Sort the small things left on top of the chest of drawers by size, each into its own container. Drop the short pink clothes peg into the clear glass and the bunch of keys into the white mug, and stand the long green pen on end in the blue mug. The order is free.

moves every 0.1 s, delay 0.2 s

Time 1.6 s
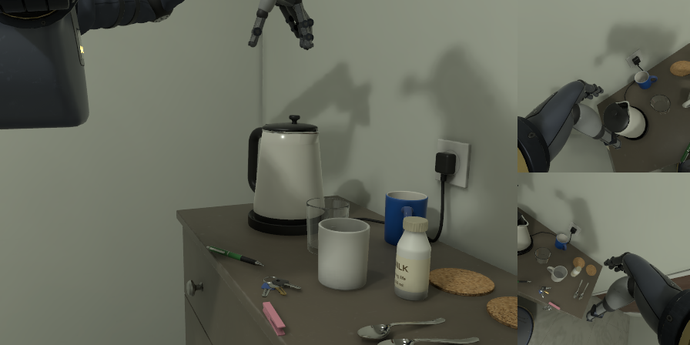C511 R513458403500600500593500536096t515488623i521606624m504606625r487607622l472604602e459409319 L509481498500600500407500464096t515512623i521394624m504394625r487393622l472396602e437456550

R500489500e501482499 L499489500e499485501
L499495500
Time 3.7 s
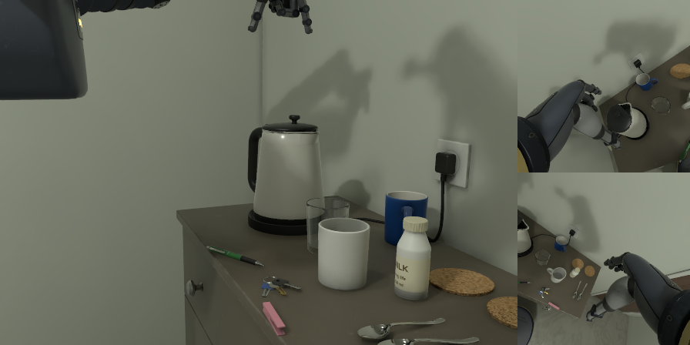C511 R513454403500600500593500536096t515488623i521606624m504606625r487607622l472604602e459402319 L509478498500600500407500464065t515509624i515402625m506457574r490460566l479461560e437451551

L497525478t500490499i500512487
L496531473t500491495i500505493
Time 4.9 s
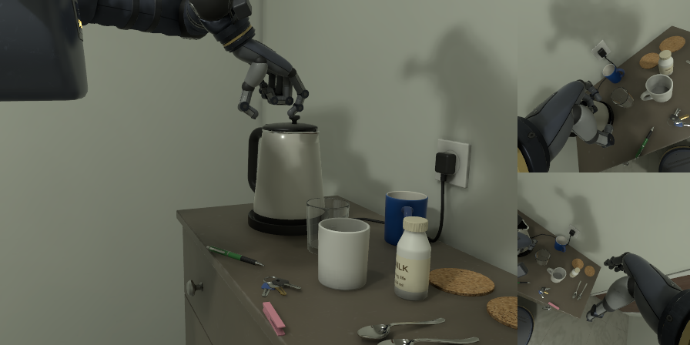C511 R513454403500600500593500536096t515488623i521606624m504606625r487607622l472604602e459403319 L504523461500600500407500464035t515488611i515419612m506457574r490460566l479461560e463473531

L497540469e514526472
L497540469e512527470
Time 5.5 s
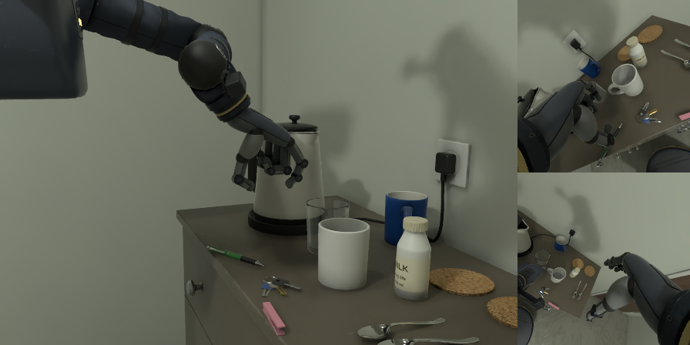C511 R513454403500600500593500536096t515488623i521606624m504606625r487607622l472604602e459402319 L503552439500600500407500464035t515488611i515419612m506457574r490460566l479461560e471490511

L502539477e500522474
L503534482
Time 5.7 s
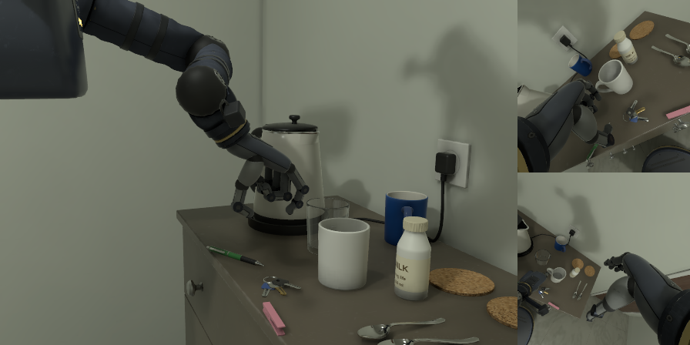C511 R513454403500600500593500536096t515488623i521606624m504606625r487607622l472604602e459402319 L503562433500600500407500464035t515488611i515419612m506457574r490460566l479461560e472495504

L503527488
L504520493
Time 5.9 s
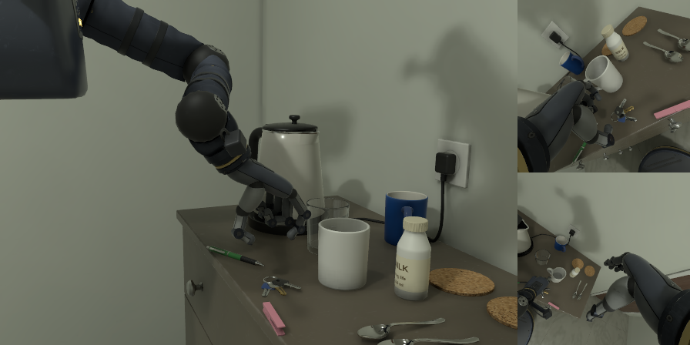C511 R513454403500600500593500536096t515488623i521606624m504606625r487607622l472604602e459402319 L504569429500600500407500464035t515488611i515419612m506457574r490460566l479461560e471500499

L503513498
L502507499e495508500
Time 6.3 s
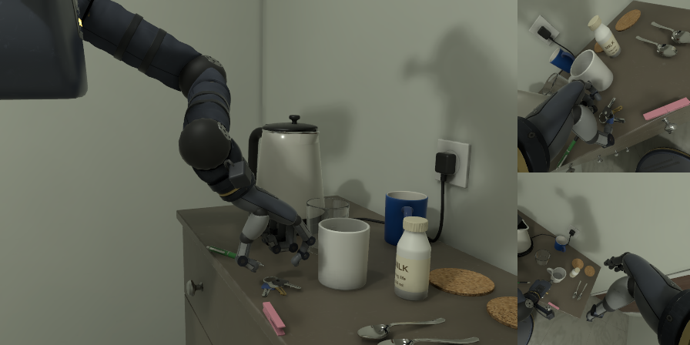C511 R513454403500600500593500536096t515488623i521606624m504606625r487607622l472604602e459402319 L505574428500600500407500465035t515488611i515419612m506457574r490460566l479461560e470504496

hold
L501500501500501500500
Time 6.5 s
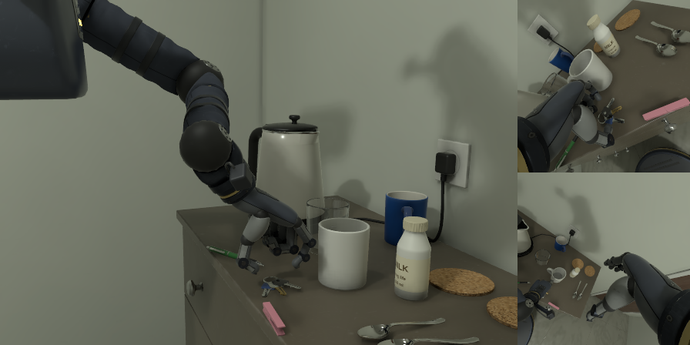C511 R513454403500600500593500536096t515488623i521606624m504606625r487607622l472604602e459403319 L505574428500600500407500464035t515488611i515419612m506457574r490460566l479461560e469506497

hold
hold
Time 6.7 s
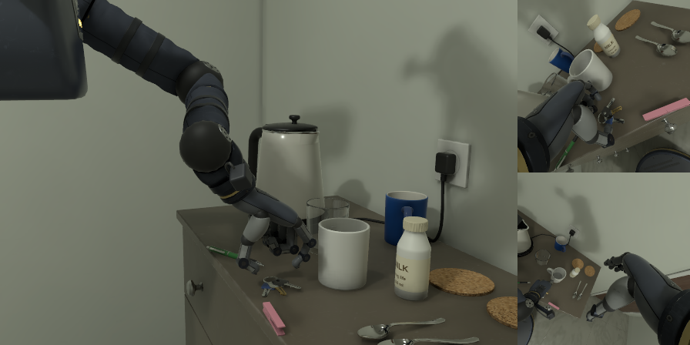C511 R513454403500600500593500536096t515488623i521606624m504606625r487607622l472604602e459403319 L505574428500600500406500465035t515488611i515419612m506457574r490460566l479461560e469505497

hold
L501507501501500498500
L502513501501500496500
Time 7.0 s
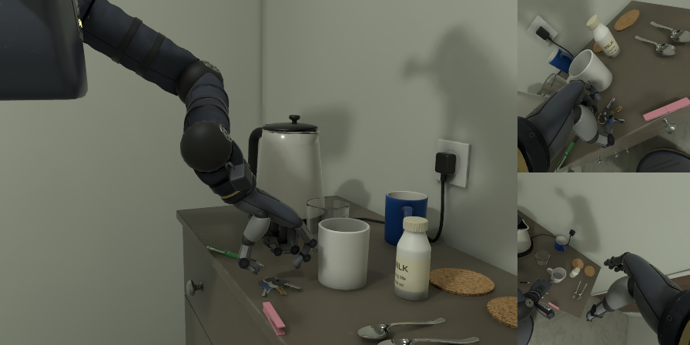C511 R513454403500600500593500536096t515488623i521606624m504606625r487607622l472604602e459403319 L505574428500600500406500465035t515488611i515419612m506457574r490460566l479461560e469505497

L501514500501500495500
L500512500501500495500
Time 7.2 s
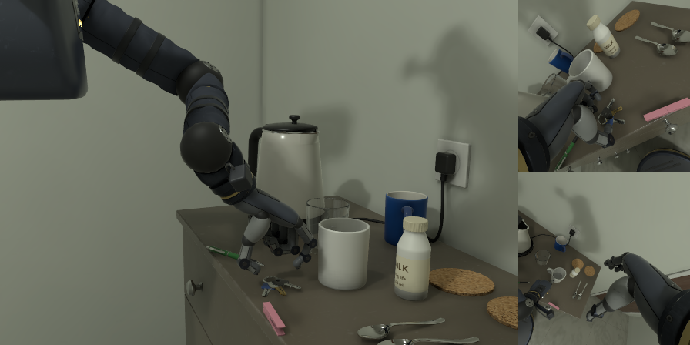C511 R513454403500600500593500536096t515488623i521606624m504606625r487607622l472604602e459403319 L506577429503600501406503465035t515488611i515419612m506457574r490460566l479461560e468507496

L500511500
L500510500t501496496i501504496e493510499
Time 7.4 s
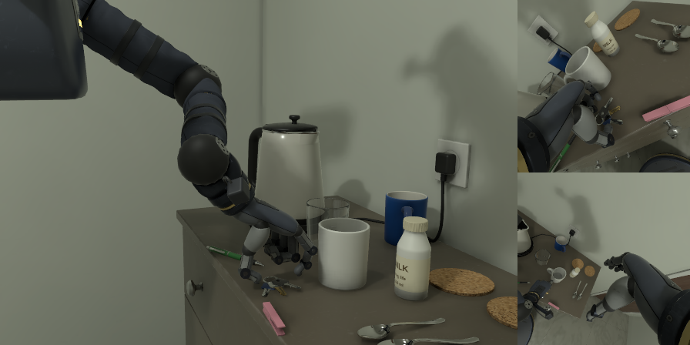C511 R513454403500600500593500536096t515488623i521606624m504606625r487607622l472604602e459403319 L506579429505600502406506465035t515488611i515419612m506457574r490460566l479461560e467508495

L500507500t501495496i501505496e493509499
L500507501i501504497
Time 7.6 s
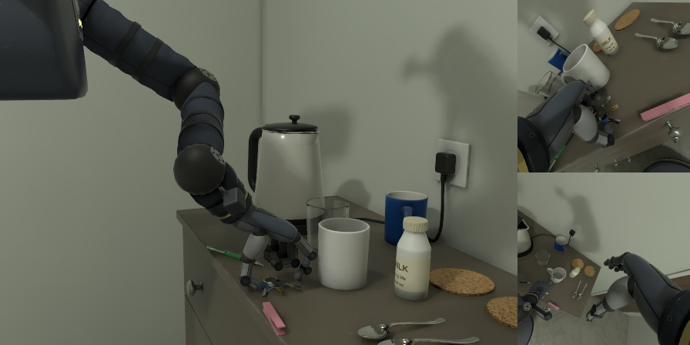C511 R513454403500600500593500536096t515488623i521606624m504606625r487607622l472604602e459403319 L506581429507600502406507466035t514487610i515419612m506457574r490460566l479461560e466510495

L501506501t501496499i500504499
L501507501t502495500i501506500
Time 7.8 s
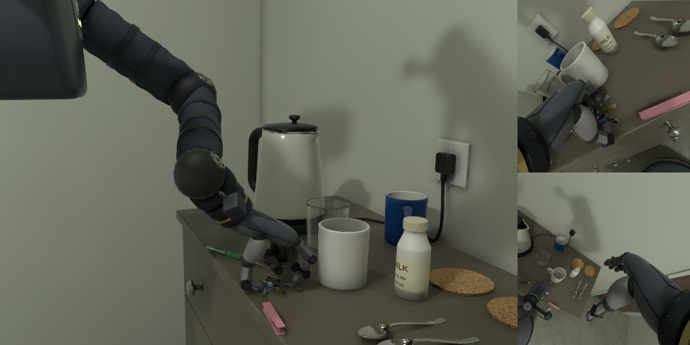C511 R513454403500600500593500536096t515488623i521606624m504606625r487607622l472604602e459402319 L506582428507600502406507465029t515483607i516423608m506457574r490460566l479461560e465511495

L501507502t502495500
Li501505500
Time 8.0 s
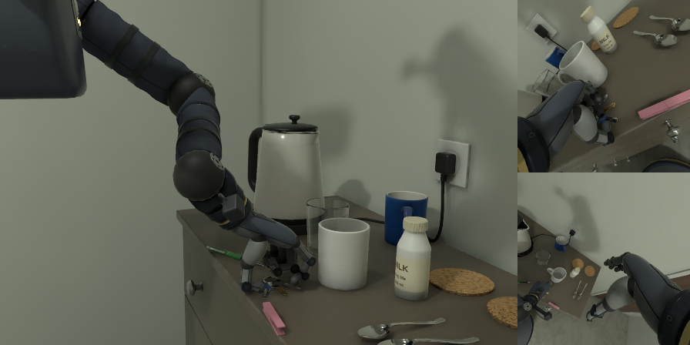C511 R513454403500600500593500536096t515488623i521606624m504606625r487607622l472604602e459402319 L506582428507600502406507466026t515482606i516425608m506457574r490460566l479461560e465511495

Lt501499500i500502499m500500499
Lt501496500i500504498m500500497r500500497l500500498
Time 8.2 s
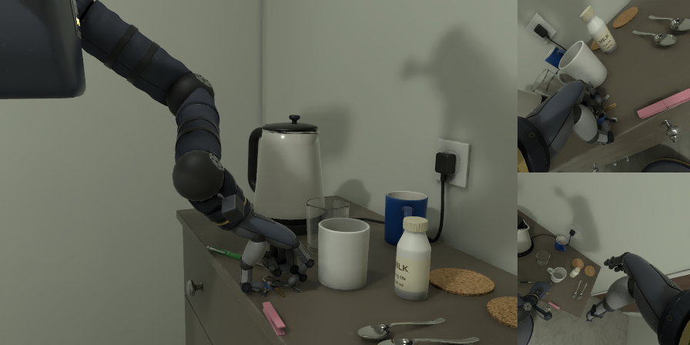C511 R513454403500600500593500536096t515488623i521606624m504606625r487607622l472604602e459402319 L506582428507600501406507466024t515481606i517427608m506457574r490460566l479461560e465511495

Ll501500497
Li501505498m500500497r500500497
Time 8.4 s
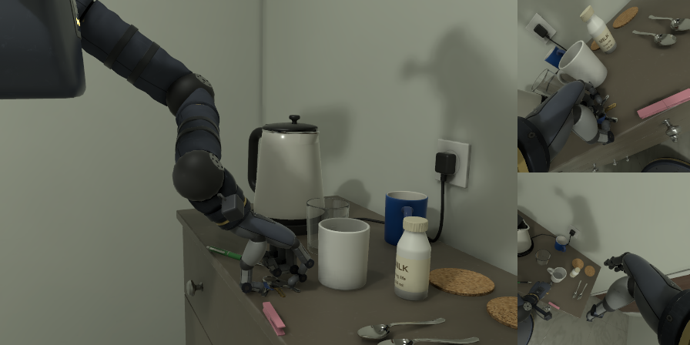C511 R513454403500600500593500536096t515488623i521606624m504606625r487607622l472604602e459402319 L506582428506600501406506466024t515481606i517427608m506457574r490460566l479461560e465512495

L502505503m500500497r500500497l501499497
L501498501
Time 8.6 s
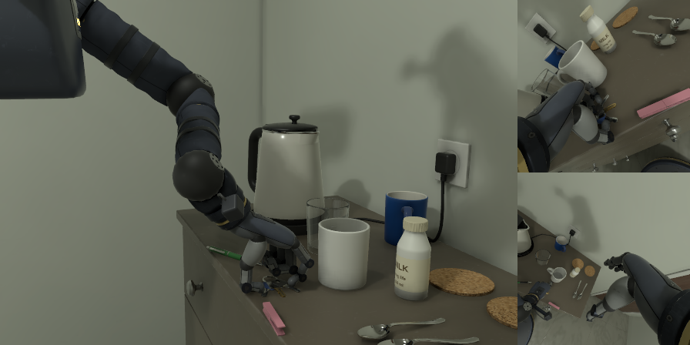C511 R513454403500600500593500536096t515488623i521606624m504606625r487607622l472604602e459402319 L506583428506600501406506466024t515481606i516427608m506457571r490460563l479461557e465512495

L500491500m500500497r500500497l500500498
L500484499m500500497r500499497l500500498
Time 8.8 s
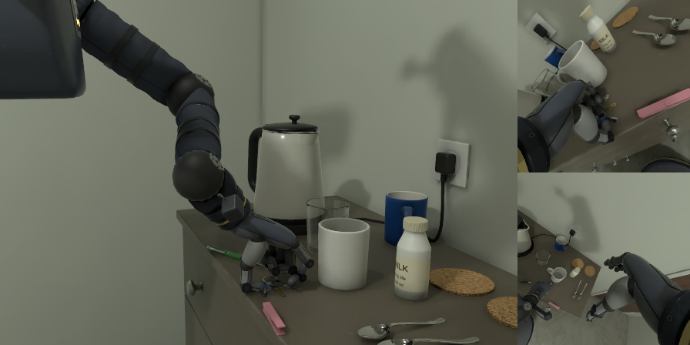C511 R513454403500600500593500536096t515488623i521606624m504606625r487607622l472604602e459402319 L506582428506600502406506465024t516481607i517427608m506457569r490460561l479460555e465512495

L499480500
L499476500m500500497l500499498e507489505
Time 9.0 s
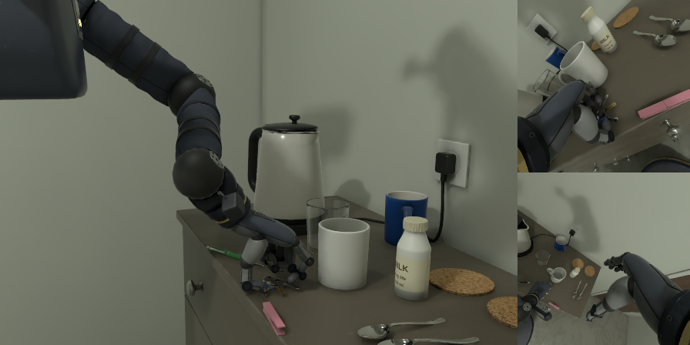C511 R514454403500600500593500536096t515488623i521606624m504606625r487607622l472604602e459402319 L506580428506600502406507465024t516481607i517427608m506456568r490460560l479461555e466511495

L499471500499500500500e508486506
L502463501497500499500t500496498m500499498r500499499l500499499e507484510
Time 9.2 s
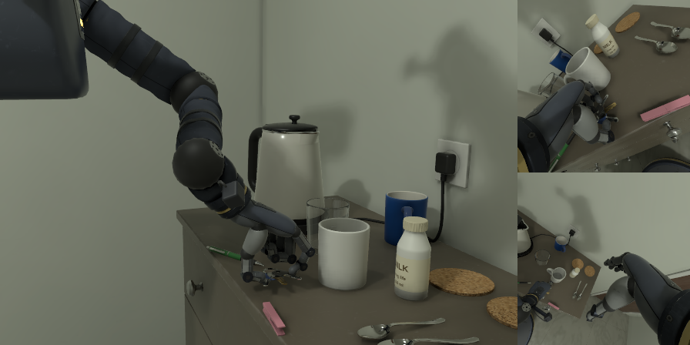C511 R514454403500600500593500536096t515488623i521606624m504606625r487607622l472604602e459403319 L506576428507600502406507465024t516481607i517427608m506456567r490459558l479460553e467509496

L505459502494500498500e505484515
L510461504489500497500e500486522
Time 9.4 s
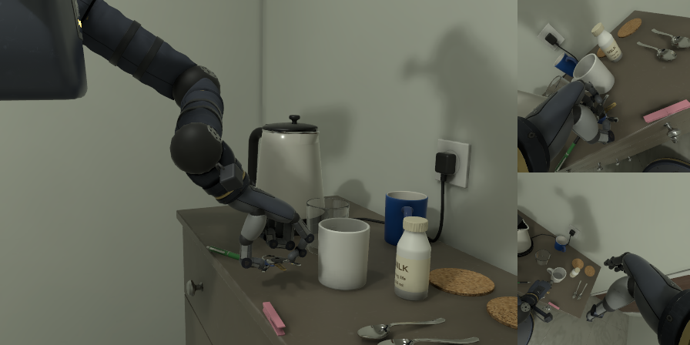C511 R513454403500600500593500536096t515488623i521606624m504606625r487607622l472604602e459402319 L506566428508600500407507465024t516481607i517427608m506456565r490459558l478459552e468505499

L513468506484500496500e494490529
L515476507482500495500
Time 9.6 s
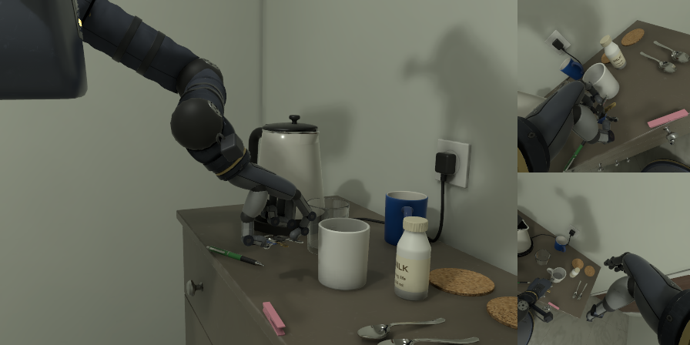C511 R513454403500600500593500536096t515488623i521606624m504606625r487607622l472604602e459402319 L507559428509599495407507465024t516480607i517427608m506456564r490458558l478459552e469502503

L516482507482500494500
L517486507482500494500
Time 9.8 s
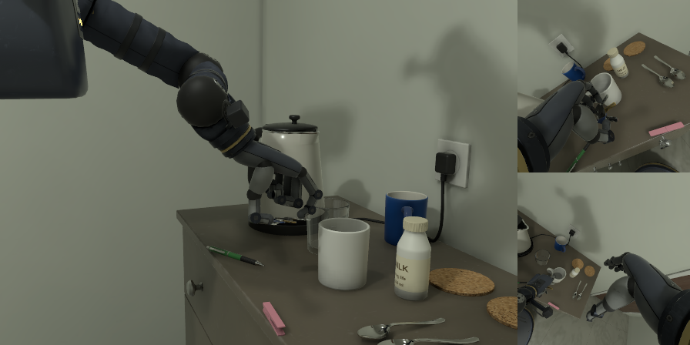C511 R513454403500600500593500536096t515488623i521606624m504606625r487607622l472604602e459402319 L511552429514597479407505464024t516480607i517427608m506456564r490458557l478459552e466501510

L518490507481500494500
L518493507481500494500e482504523
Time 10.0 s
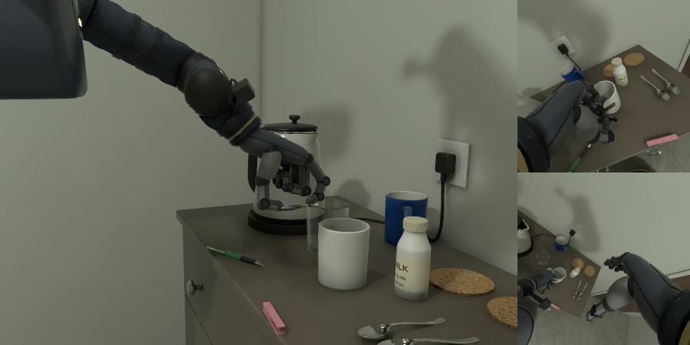C511 R513454403500600500593500536096t515488623i521606624m504606625r487607622l472604602e459402319 L515548430518592466407505463024t516480607i517427608m506456564r490458557l478459552e463501516

L518495507482501494500
L518497507482501494500
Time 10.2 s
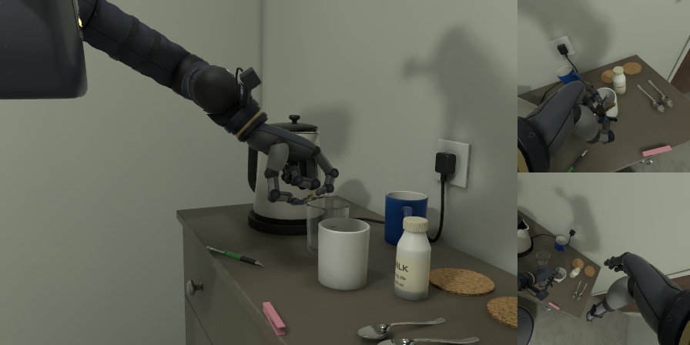C511 R513454403500600500593500536096t515488623i521606624m504606625r487607622l472604602e459402319 L518547431521588456407504463024t516480607i517427608m506456564r490458557l478459552e459502521

L518500507482500494500
L517502507483500495500
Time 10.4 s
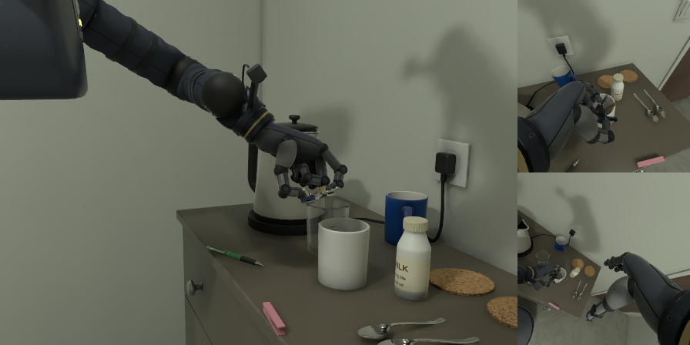C511 R513454403500600500593500536096t515488623i521606624m504606625r487607622l472604602e459403319 L523545432524580445407503463024t516480607i517427608m506456564r490458557l478459552e455504524

L515503506484501495500
L513505505487501496500
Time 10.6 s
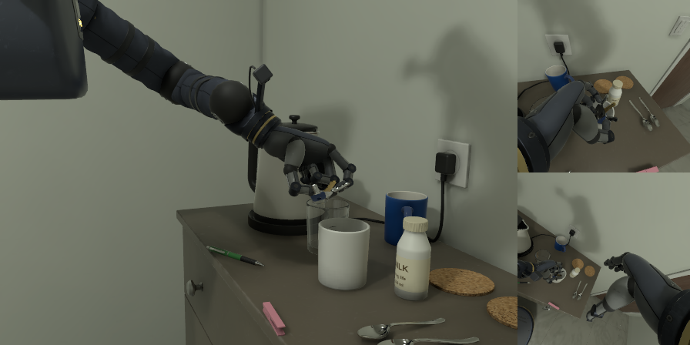C511 R513454403500600500593500536096t515488623i521606624m504606625r487607622l472604602e459402319 L527545433527571435407502463024t516480607i517427608m506456564r490458557l478459552e451507526

L509506503491500497500
L506506502t499498499i501504499e496505499
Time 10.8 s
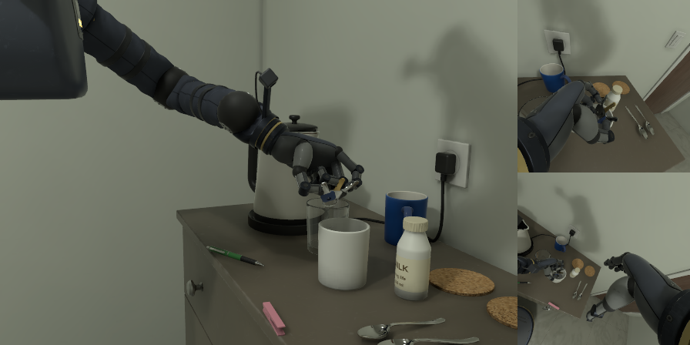C511 R513454403500600500593500536096t515488623i521606624m504606625r487607622l472604602e459402319 L530546434529562427407501464024t516480607i517427608m506456564r490458557l478459552e448510526

L504506502t499499499m500500502r500500501l501500501
Li500503499r500500502l501500502
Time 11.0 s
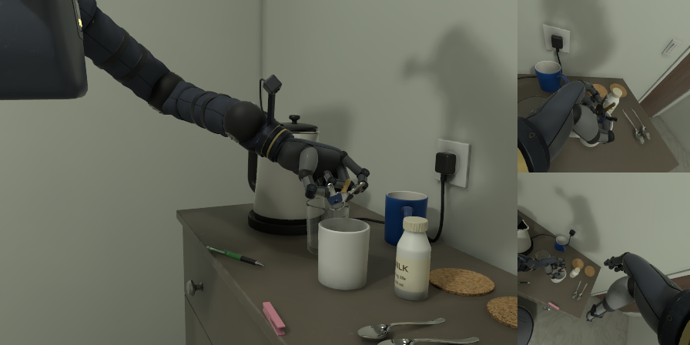C511 R513454403500600500593500536096t515488623i521606624m504606625r487607622l472604602e459402319 L532547435530558424407500464024t516480607i517427608m506456564r490458557l478459552e447511526

L500502500m500500503
hold
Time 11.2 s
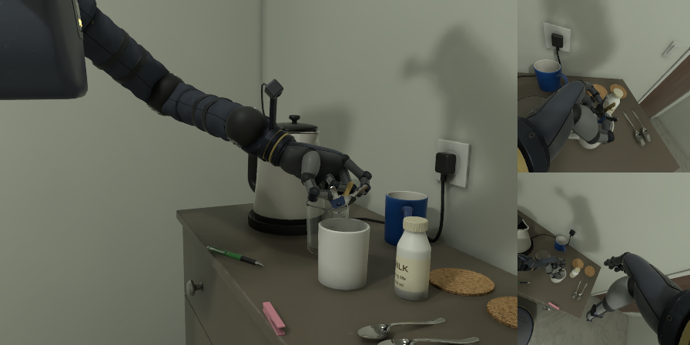C511 R513454403500600500593500536096t515488623i521606624m504606625r487607622l472604602e459402319 L533548435530558424407500464024t515480606i517427608m506456566r490458559l479459553e447511526

hold
hold
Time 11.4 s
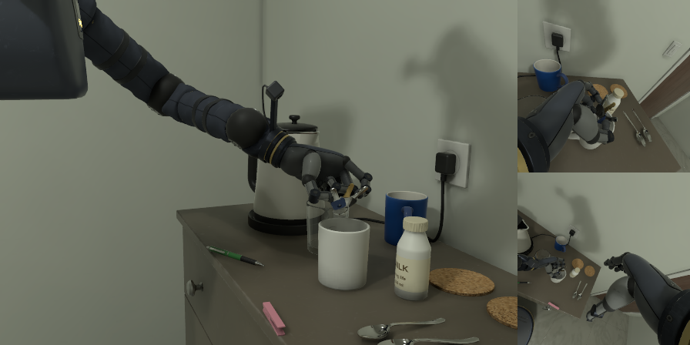C511 R513454403500600500593500536096t515488623i521606624m504606625r487607622l472604602e459402319 L533548435530558424407500464024t515480606i516427608m506456567r490458559l479459554e447512526

L499507499499501500500
L499514498
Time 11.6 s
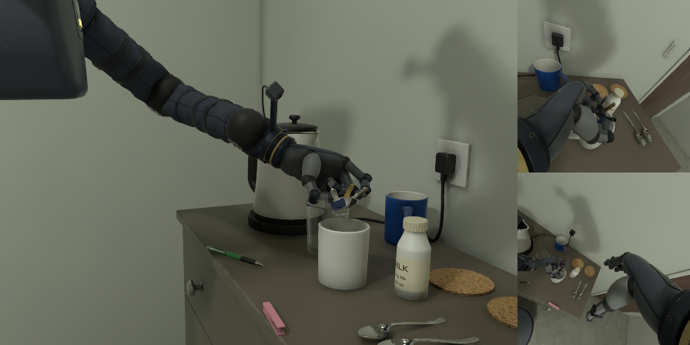C511 R513454403500600500593500536096t515488623i521606624m504606625r487607622l472604602e459402319 L533548435530557424407500464024t515480606i516427608m506456567r490458560l479459554e447512526

L500514498
L500510499r500500501
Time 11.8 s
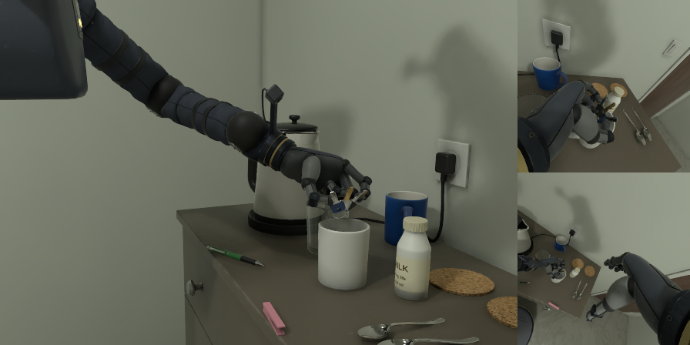C511 R513454403500600500593500536096t515488623i521606624m504606625r487607622l472604602e459402319 L532551435529557423407500464024t515480606i516427608m506456567r490458560l479459554e446513525

Li500501500r500500501
Lt500501500i500499500r500500499
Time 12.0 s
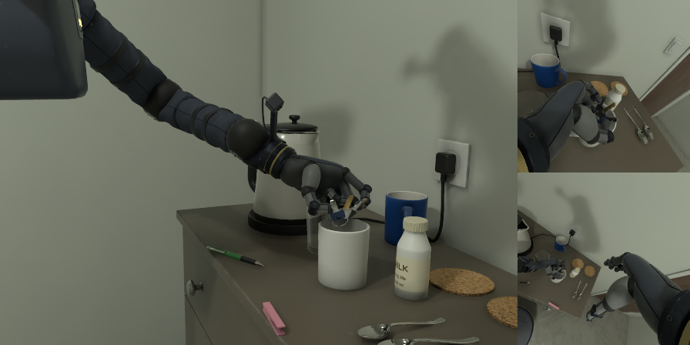C511 R513454403500600500593500536096t515488623i521606624m504606625r487607622l472604602e459402319 L532554434529557423407500464024t515480606i516427608m506456567r490458560l479459554e445515524

Lt499502501i500498500r500500499
Lt499504502i500496500
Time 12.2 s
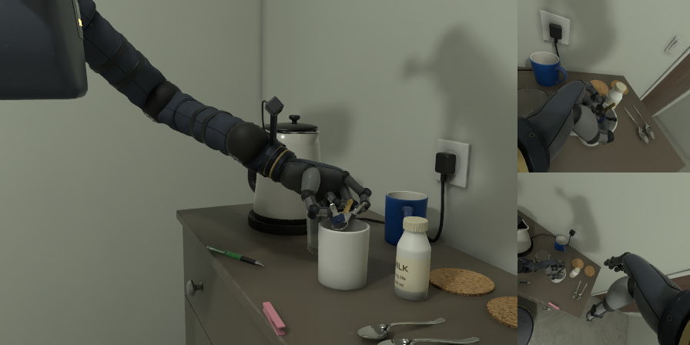C511 R513454403500600500593500536096t515488623i521606624m504606625r487607622l472604602e459402319 L532554434529557423407500464024t515480606i516426608m506456567r490458560l479459554e445515524

Lt499505503i499495500
Lt500505504i499494504m500501503r500500502l500500502
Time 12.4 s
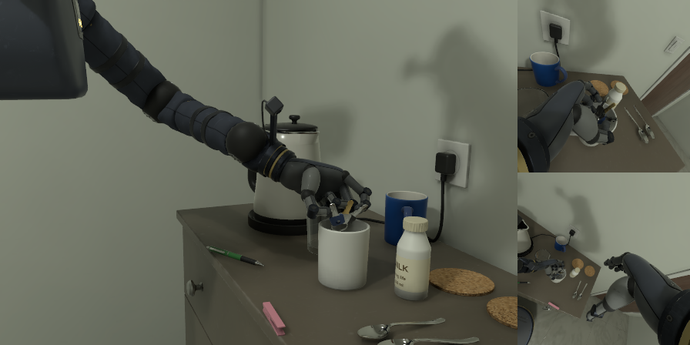C511 R513454403500600500593500536096t515488623i521606624m504606625r487607622l472604602e459402319 L532554434529557423407500464027t514483607i516424608m506456567r490458559l479459554e445515524

Lm500501505
Lm500500505
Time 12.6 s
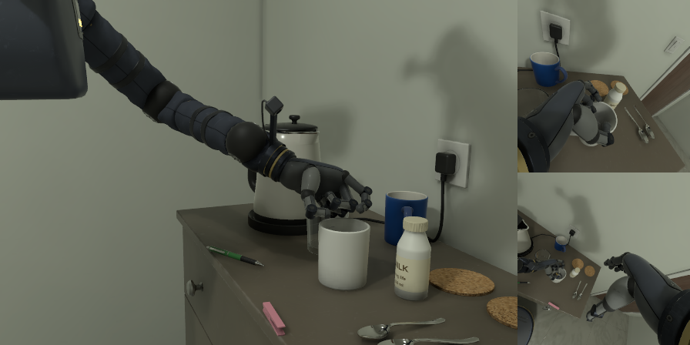C511 R513454403500600500593500536096t515488623i521606624m504606625r487607622l472604602e459402319 L532554434529557423407500464033t514486610i516421609m506456568r490458560l479459554e445515524

Lt501501500r500500502l500500502
Lm500500502
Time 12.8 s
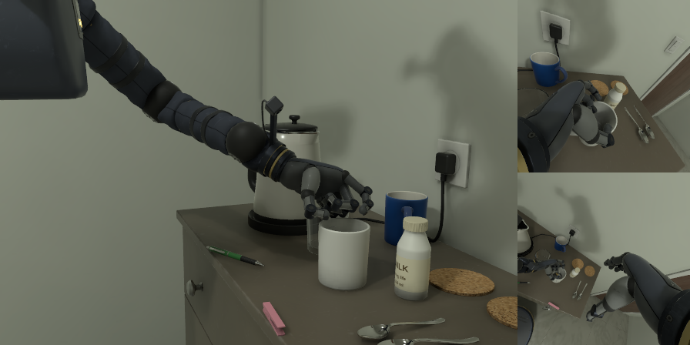C511 R513454403500600500593500536096t515488623i521606624m504606625r487607622l472604602e459402319 L532554434529557423407500464035t514487611i515418612m506456572r490458561l479459556e445515524

Lr499500502
Lr499500502l500501501
L500500500501501501500
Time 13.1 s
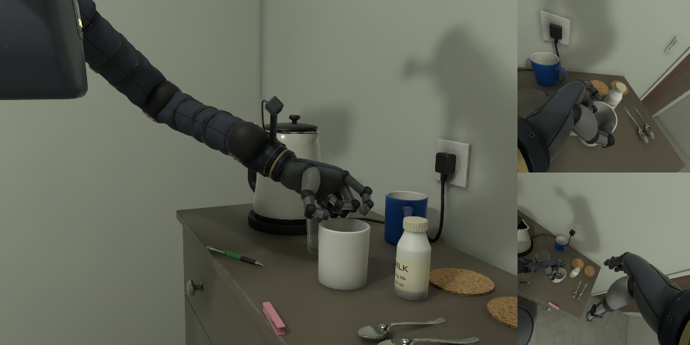C511 R513454403500600500593500536096t515488623i521606624m504606625r487607622l472604602e459402319 L532554434529557423407500464035t515488611i515418612m506456574r490458563l478459557e445515524

L498495500503501502500l500501501
L496491500506501502500r500501501
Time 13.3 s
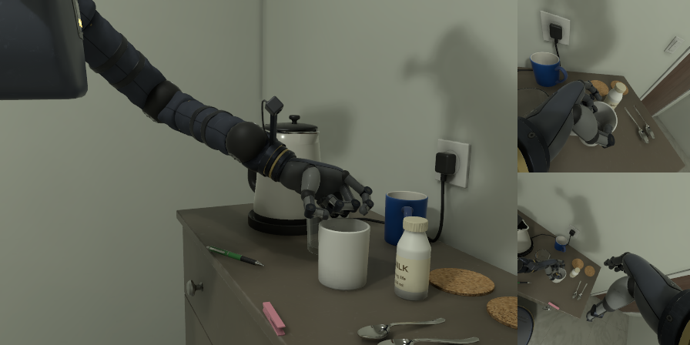C511 R513454403500600500593500536096t515488623i521606624m504606625r487607622l472604602e459402319 L532554434528558424406500465035t515488611i515418612m506456574r490458564l478460558e446514524

L491492496509501503500l501500501e515481504
L487495491512502504500t501495496i501504496r500501501l501500501e519480499
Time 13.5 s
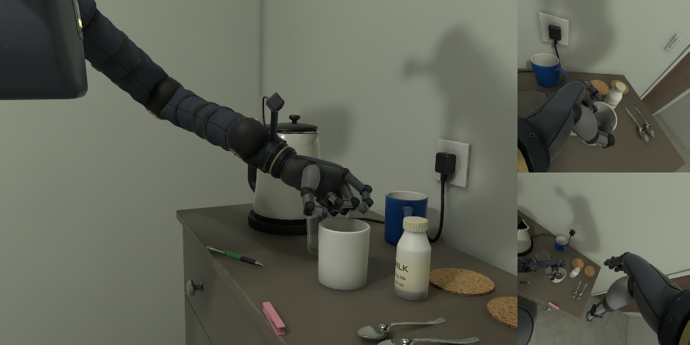C511 R513454403500600500593500536096t515488623i521606624m504606625r487607622l472604602e459402319 L531552434527561426406500465035t515488611i515418612m506456574r490459565l478460559e447512525

L484498485514503505500t502488496i502512496
L482502481516503506500i501512497
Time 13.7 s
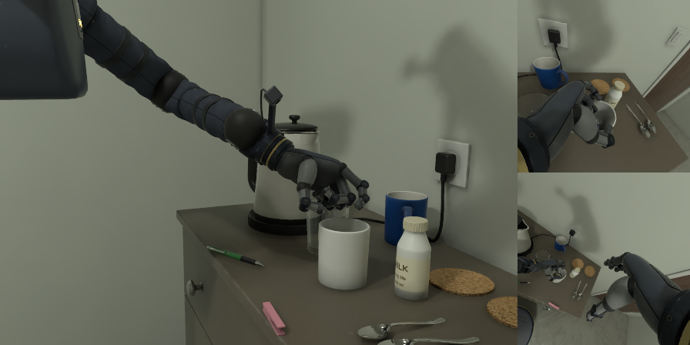C511 R513454403500600500593500536096t515488623i521606624m504606625r487607622l472604602e459402319 L529551433525568431406500466034t516487610i516420611m506456574r490459565l479460559e451507525

L480505479516503506500t501491499i501510499
L479507478516503505500t501493499
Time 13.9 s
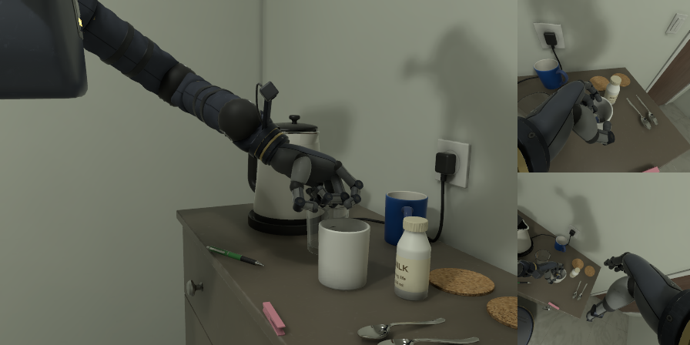C511 R513454403500600500593500536096t515488623i521606624m504606625r487607622l472604602e459402319 L525552429520576439405500468021t517478607i517429608m506456574r490460566l479461559e456505522

L478510476516503505500t499502499i500501499e522496471
L477513474516503505500t499503499i500503499m500500498r500500498l500500498e521498466
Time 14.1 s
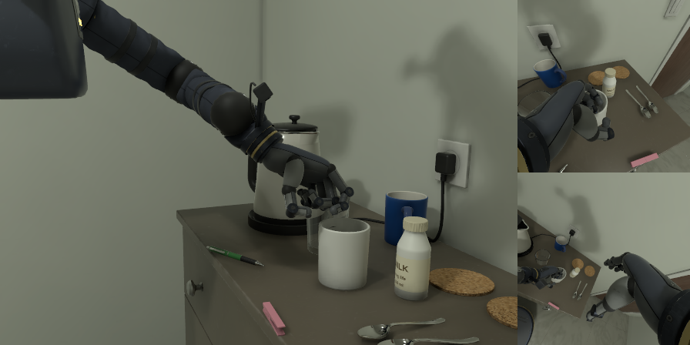C511 R513454403500600500593500536096t515488623i521606624m504606625r487607622l472604602e459402319 L520554425516584448404500470014t517474607i517433608m506457574r490460566l479461559e460504518

L477517472516503504500t500499500i500502500m500500501r501500500l500501500e518503461
L476521470515502504500t501497500m500500501r500500501e514507457
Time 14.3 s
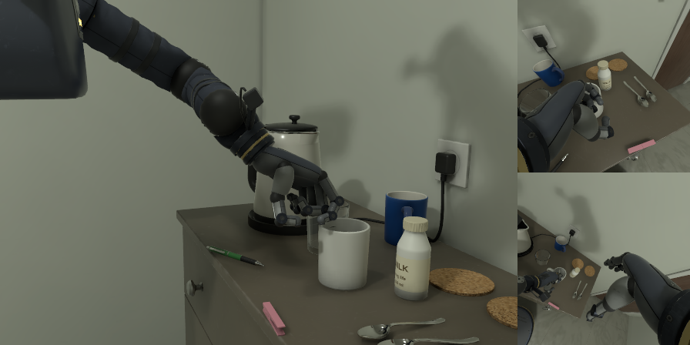C511 R513454403500600500593500536096t515488623i521606624m504606625r487607622l472604602e459402319 L515557420512590458404500473016t516476606i517433607m506456573r490460565l479461559e464504511

L478524473512502503500t501496500l500500501
L481524477507501502500t500499500i500502500e496519470
